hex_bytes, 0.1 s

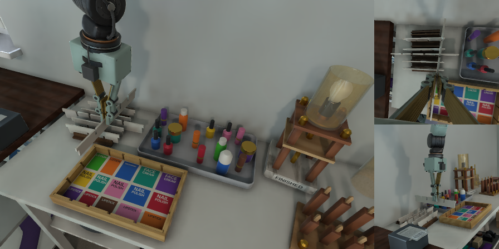R -214 448 515, -12 99 5, 94 13 -32, 4. Base. Camera 589, 6 67 74, 100 -9 0

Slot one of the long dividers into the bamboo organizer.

79184B8087E57E671CFFE800800800
